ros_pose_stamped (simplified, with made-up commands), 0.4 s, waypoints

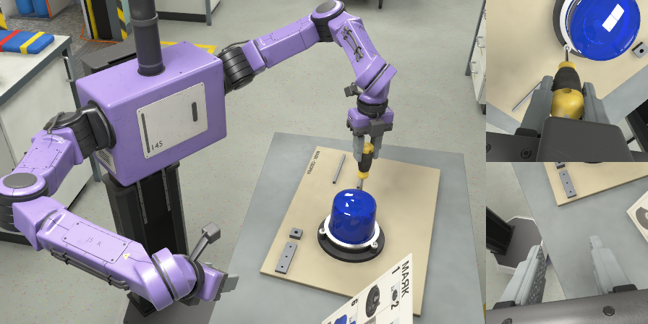R 561 -200 1081, -24 67 -71, 94 34 0, 50. L 497 306 1080, 2 -1 -100, -46 -89 0, 32. Base. Camera 1110 -573 1864, -62 50 -61, 64 76 -3
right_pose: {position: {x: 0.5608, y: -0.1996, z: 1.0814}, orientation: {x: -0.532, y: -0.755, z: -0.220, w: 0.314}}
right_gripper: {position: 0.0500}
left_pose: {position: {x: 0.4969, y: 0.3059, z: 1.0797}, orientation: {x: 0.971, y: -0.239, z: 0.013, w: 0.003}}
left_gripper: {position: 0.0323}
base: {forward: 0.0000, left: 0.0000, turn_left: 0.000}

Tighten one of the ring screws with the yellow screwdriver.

right_pose: {position: {x: 0.5607, y: -0.1999, z: 1.0813}, orientation: {x: -0.532, y: -0.755, z: -0.220, w: 0.314}}
left_pose: {position: {x: 0.4966, y: 0.3038, z: 1.0807}, orientation: {x: 0.961, y: 0.277, z: 0.013, w: -0.004}}
left_gripper: {position: 0.0000}
